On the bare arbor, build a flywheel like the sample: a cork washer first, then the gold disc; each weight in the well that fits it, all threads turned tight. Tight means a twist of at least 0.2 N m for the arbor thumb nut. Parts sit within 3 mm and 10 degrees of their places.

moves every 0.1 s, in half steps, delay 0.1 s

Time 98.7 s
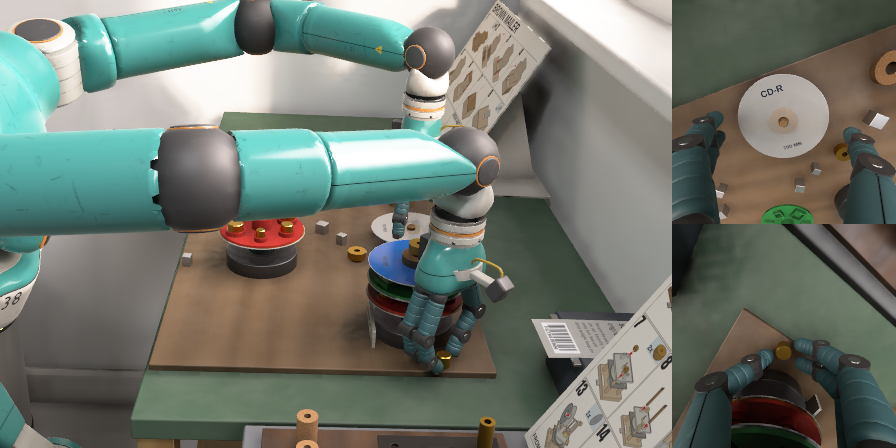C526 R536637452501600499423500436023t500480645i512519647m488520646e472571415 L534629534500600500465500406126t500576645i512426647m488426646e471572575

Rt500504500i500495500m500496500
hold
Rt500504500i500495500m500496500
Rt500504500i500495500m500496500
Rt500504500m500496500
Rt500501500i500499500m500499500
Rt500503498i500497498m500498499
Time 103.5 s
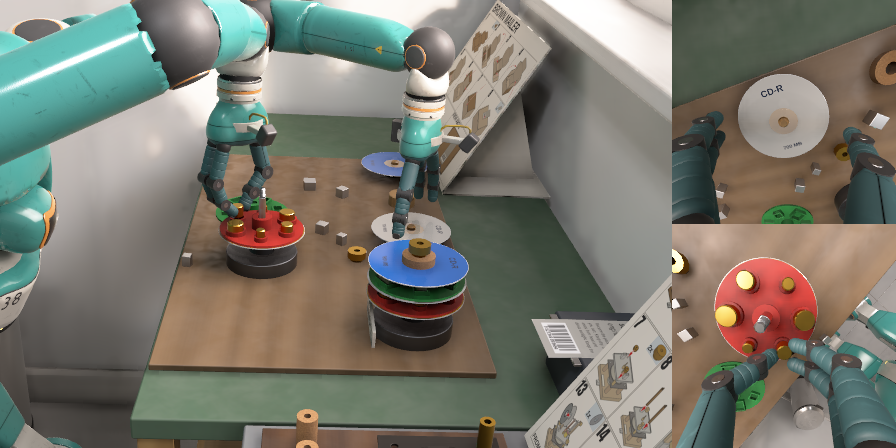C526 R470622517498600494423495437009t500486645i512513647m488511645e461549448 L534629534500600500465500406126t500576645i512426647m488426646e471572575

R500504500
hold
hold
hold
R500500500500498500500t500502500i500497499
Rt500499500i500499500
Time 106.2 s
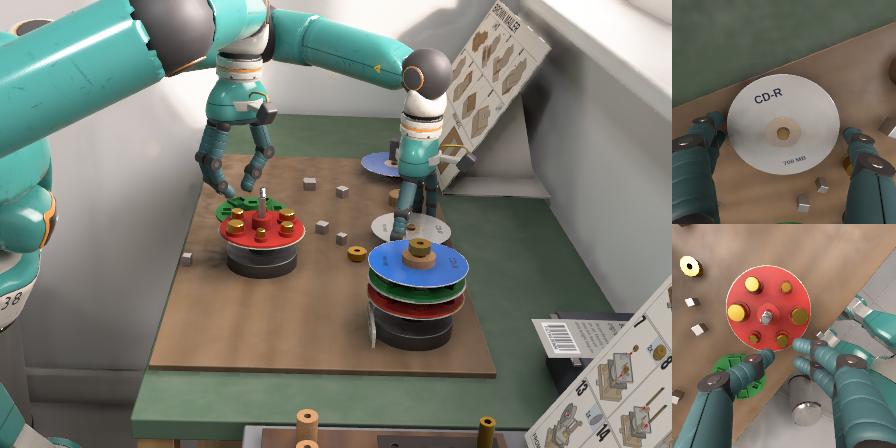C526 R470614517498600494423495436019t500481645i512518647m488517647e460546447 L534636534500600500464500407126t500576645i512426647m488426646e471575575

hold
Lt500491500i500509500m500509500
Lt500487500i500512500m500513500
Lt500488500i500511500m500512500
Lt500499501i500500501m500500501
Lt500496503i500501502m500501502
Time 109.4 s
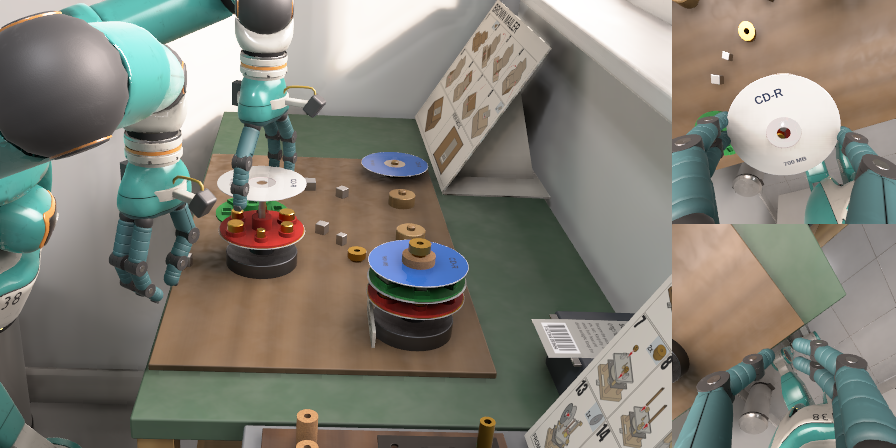C526 R455619457501600500445501417019t500481645i512518647m488517647e454543384 L479611511500600500465500406113t500566646i512435647m488435647e462558583

L502506501499500502500
L501510502
L500512500
L500510500
L500510500
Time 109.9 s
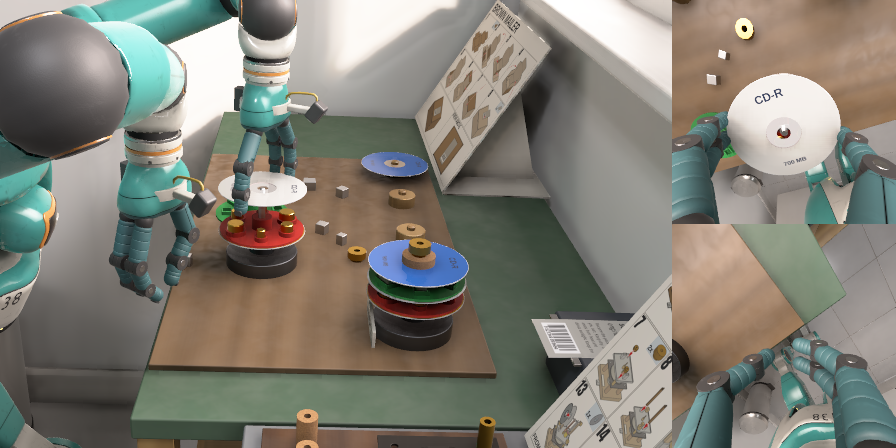C526 R455619457501600500445501417019t500481645i512518647m488517647e454543384 L479613511499600499465498406113t500566646i512435647m488435647e462560584

L500512500
L500512500
L500512500
L500512500
L500512500
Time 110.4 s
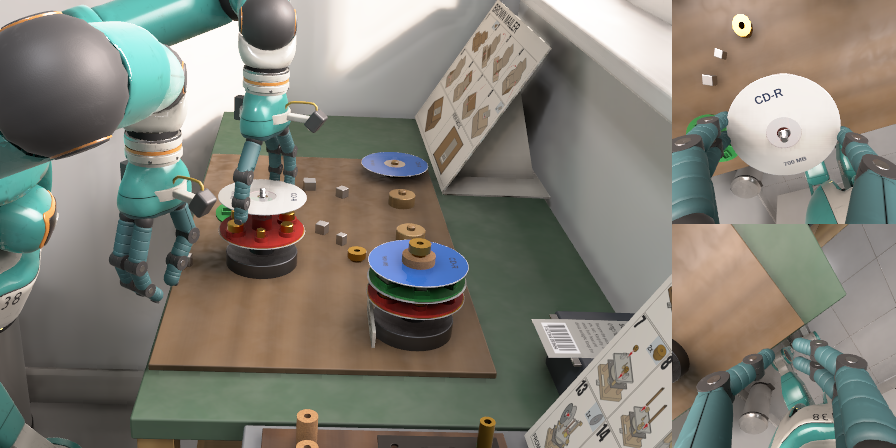C526 R455619457501600500445501417019t500481645i512518647m488517647e454543384 L479616511499600499465498406113t500566646i512435647m488435647e462561584

L500510500
L500510500
L500512500
L500512500
L500512500
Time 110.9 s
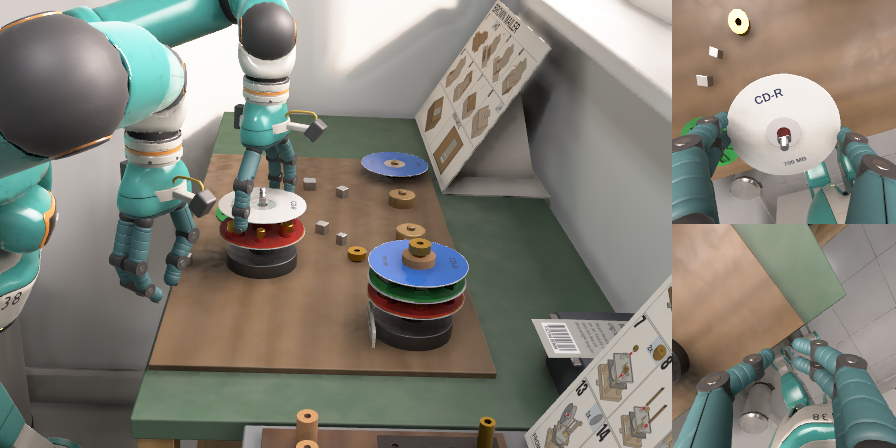C526 R455619457501600500445501417019t500481645i512518647m488517647e454543384 L479620511499600499465498406113t500566646i512435647m488435647e463562584

L500510500
L499510498
L499512498
L500512500
L501508502
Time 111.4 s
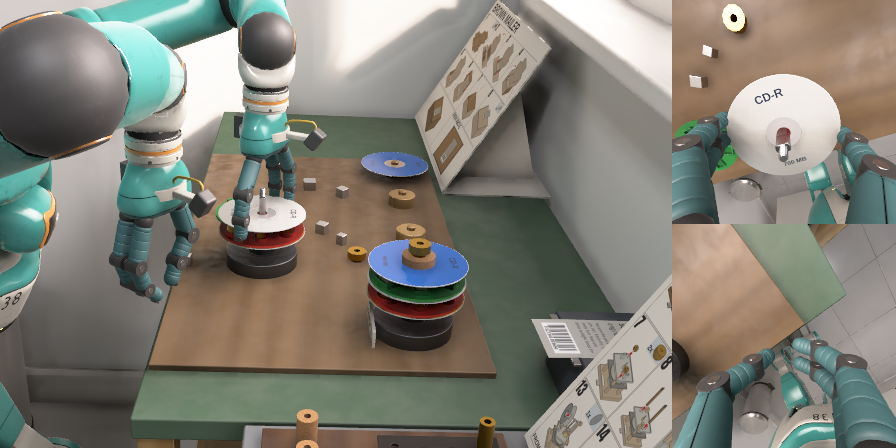C526 R455619457501600500445501417019t500481645i512518647m488517647e454543384 L479622511499600499465498406113t500566646i512435647m488435647e463564584

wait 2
L500500500
Lt500497501i500503501m500502501
Lt500501500i500499500m500499500
Lt500502500i500498500m500498500
Lt500503500i500497500m500497500
L500496500t500504500i500496500m500496500
L500484500
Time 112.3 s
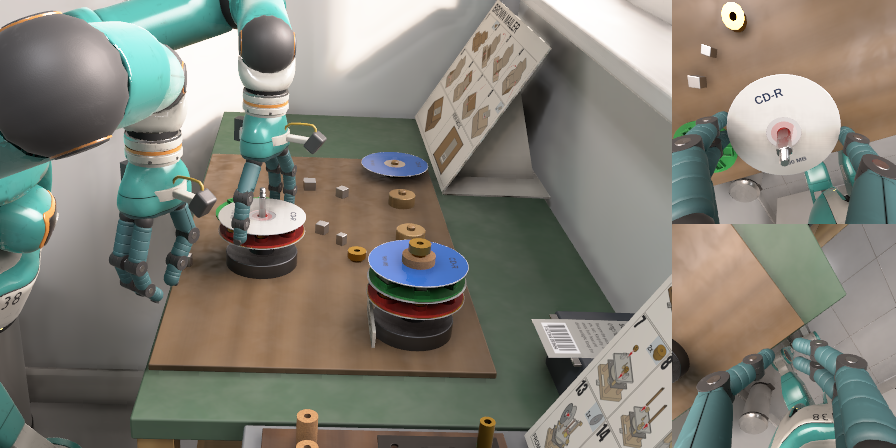C526 R455619457501600500445501417019t500481645i512518647m488517647e454543384 L479623511499600499465498406118t500569646i512433647m488433647e463564585

L500470500t500503500i500498500m500498500
L500462500i500499500m500499500
L500462500i500499500
L500476500m500499500
hold
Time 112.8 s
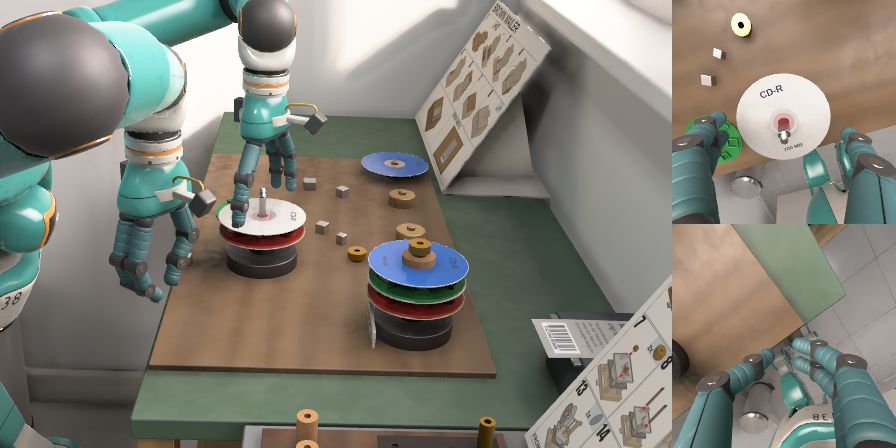C526 R455619457501600500445501417019t500481645i512518647m488517647e454543384 L479615511499600499465498406126t500573646i512429647m488429647e462561584

hold
hold
L499486504t500492500i500507500m500508500e494488502
L499474511500502500500t500489500i500511500m500511500e488482508
L495466524t500489499i500510499m500511499
L491470542500504500500t500492499i500510499m500510499
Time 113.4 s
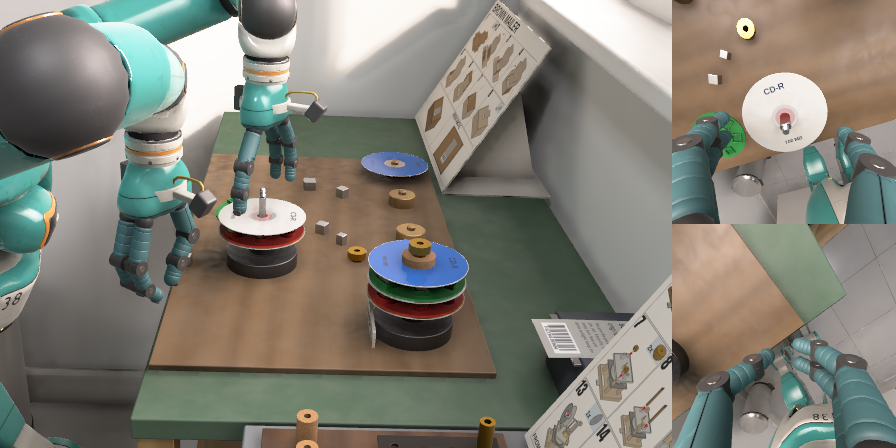C526 R455619457501600500445501417019t500481645i512518647m488517647e454543384 L479612512499600499464498407114t500566646i512435647m488435647e461559585

L489494563499506498500t500494499i500510499m500511499
L487522579502508499500t500495500i500512500m500512500
L484538588502508499500t500494500i500512500m500513500
L484542590500508500500t500493500i500513500m500513500
L483548586500508500500t500492500i500512500m500512500
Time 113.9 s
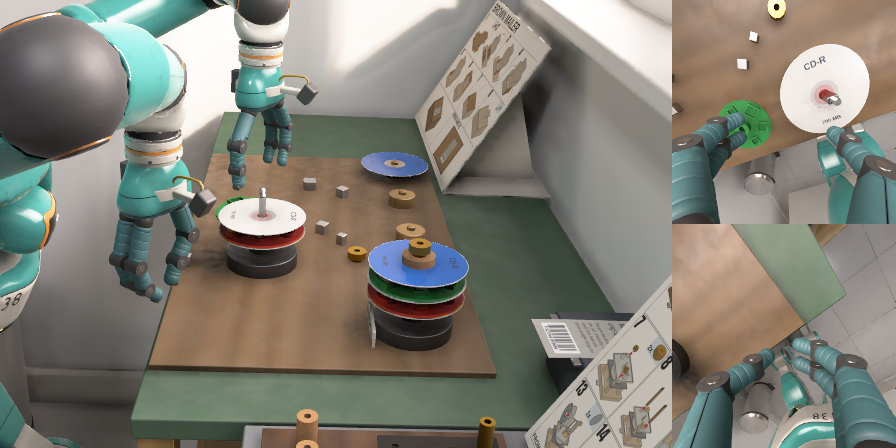C526 R455619457501600500445501417019t500481645i512518647m488517647e454543384 L476613530500600499459499409087t500556645i512451646m488452646e447560599

L485552577502508499500t500491500i500512500m500512500
L489550562502506499500t500491500i500512500m500512500
L493542548500504500500t500491500i500511500m500510500
L495530533t500491500i500505500m500505500
L495520520502502499500t500488500i500504500m500504500
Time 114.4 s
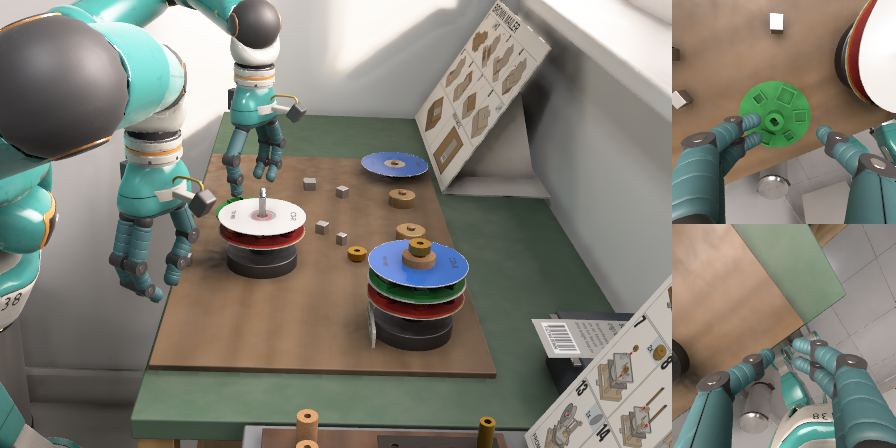C526 R455619457501600500445501417019t500481645i512518647m488517647e454543384 L473626549500600499454499411055t500542645i512470647m488470646e428561610

L498510509t500488500
Lt500499500i500502500
Lt500497499i500505499m500505499
Lt500499500i500501500m500500501
L500500500t500494500i500502500m500502500
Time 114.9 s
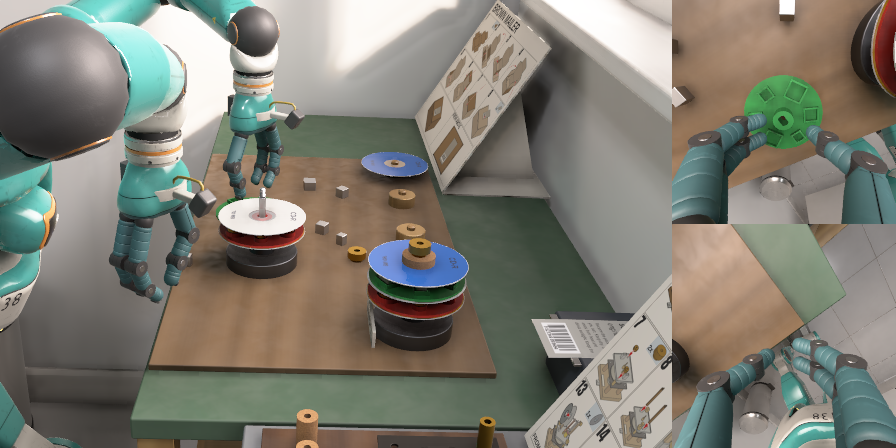C526 R455619457501600500445501417019t500481645i512518647m488517647e454543384 L472628551500600500453500412041t500533645i512474646m488475646e427561610

L500508500498500501500t500498500i500499500m500498500
L500518500t500498500i500501500m500501500
L500526500t500499500i500499500m500499500
L499530498m500499500
L499524498
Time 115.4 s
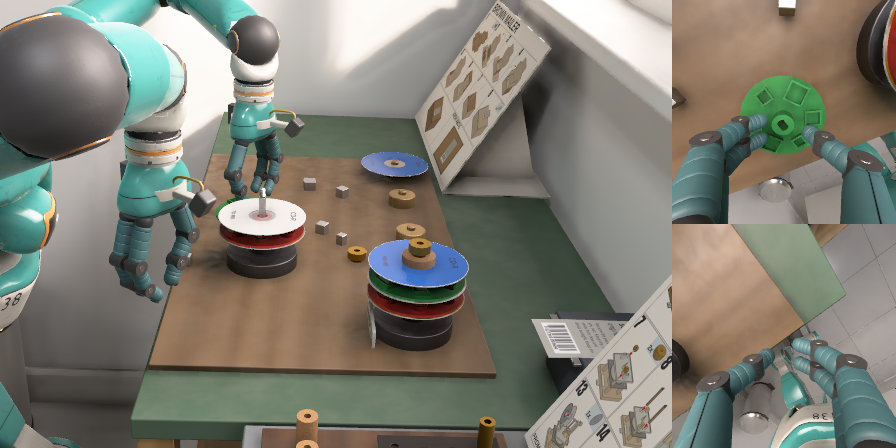C526 R455619457501600500445501417019t500481645i512518647m488517647e454543384 L472633551500600499453499412037t500528645i512474646m488474647e428562610

L500516500
L500508500
hold
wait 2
Lt500492500i500508500m500508500
Lt500488500i500511500m500512500
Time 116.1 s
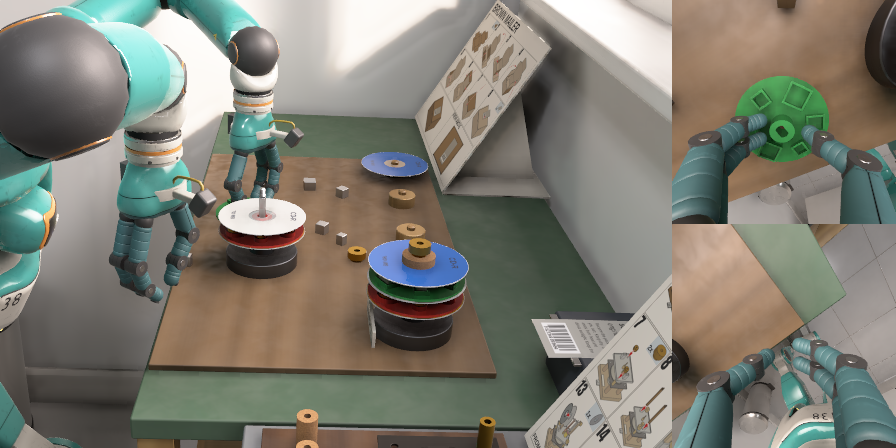C526 R455619457501600500445501417019t500481645i512518647m488517647e454543384 L472635551500600499453499412037t500528645i512474646m488473646e428563610

Lt500488500i500511500m500512500
Lt500498500i500501500m500502500
Lt500495497i500503498m500503498
Lt500489495i500507497m500508496
Lt500486494i500510496m500510496
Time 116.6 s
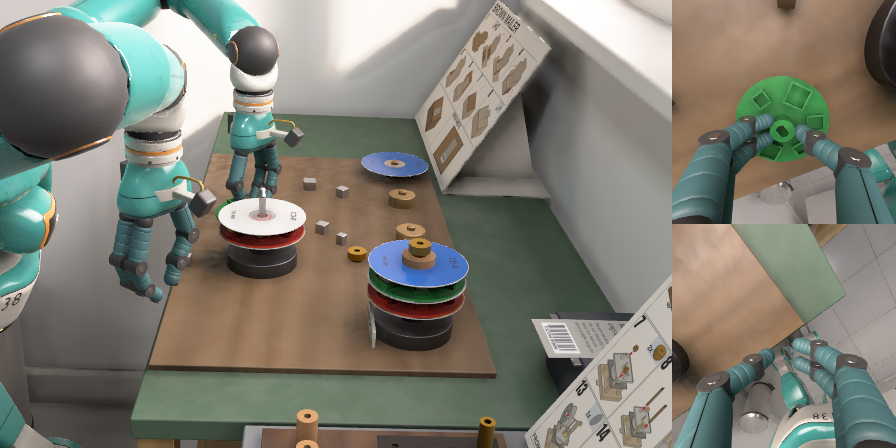C526 R455619457501600500445501417019t500481645i512518647m488517647e454543384 L472635551500600499453499412022t500520646i512481647m488481647e428563610

Lt500488495
L500492500t500487496i500511497m500511497
L500478500t500487495
L501460496499496498500i500510497
L503444489500488500500
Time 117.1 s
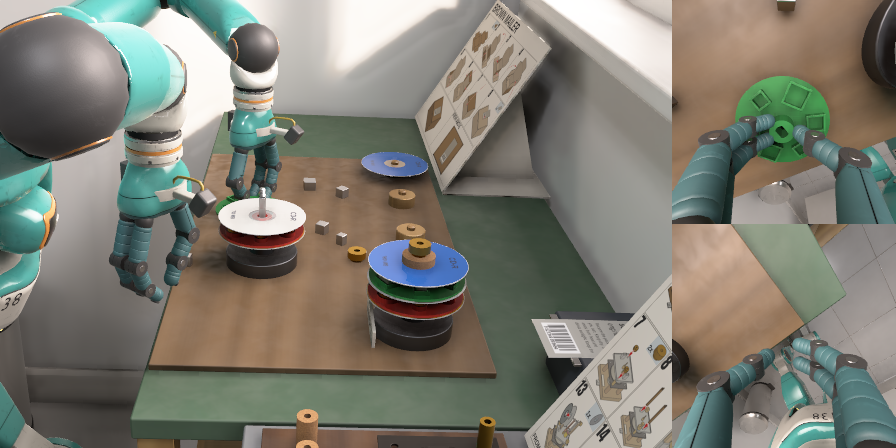C526 R455619457501600500445501417019t500481645i512518647m488517647e454543384 L472633551500600499453499412019t500518645i512482646m488482646e428563610

L505432476500476500500
L509428460500460500500e534484482
L510432447500446500500e551484473
L511438438500438500500
L510446435501434502500
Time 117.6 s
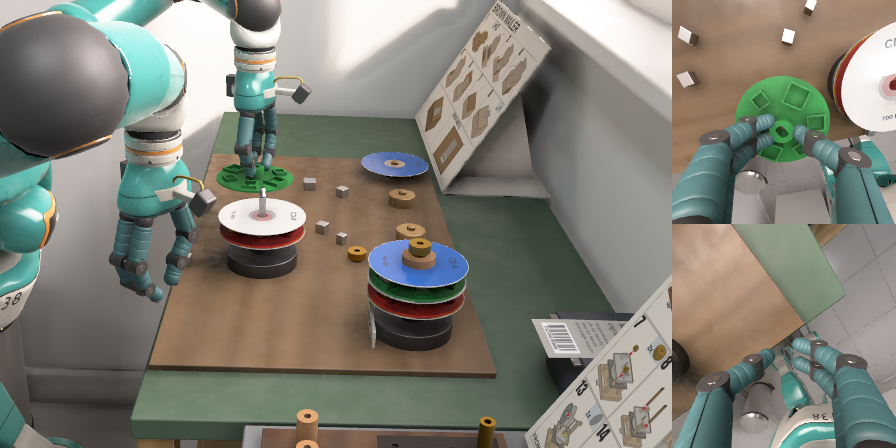C526 R455619457501600500445501417019t500481645i512518647m488517647e454543384 L474614541501600499486499401019t500518645i512482646m488482646e437559605

L512450434501430502500
L514456432500428500500
L514468427500426500500e557478446
L513478430500428500500
L512484434500432500500
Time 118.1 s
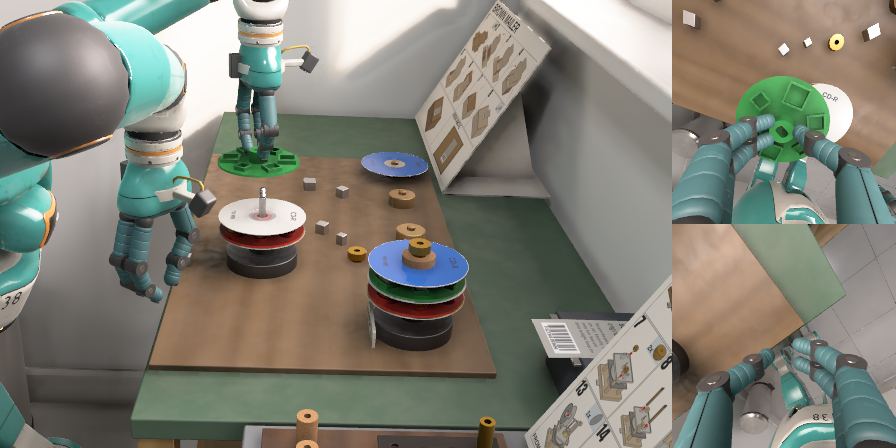C526 R455619457501600500445501417019t500481645i512518647m488517647e454543384 L477603525500600500543500410019t500518645i512482646m488482646e451556594

L511494445500442500500
L509504458500456500500
L505512474498472499500
R500500500 L501518489498486499500
L499518498
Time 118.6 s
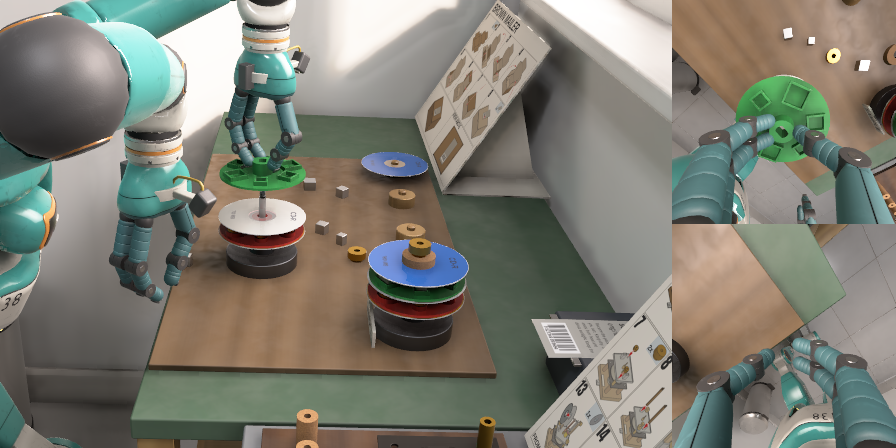C526 R455619457501600500445501417019t500481645i512518647m488517647e454543384 L480603511500600499579499439019t500518645i512482646m488482646e460553583

L500510500
hold
hold
hold
L500502500502502501500
L500506500504502505500
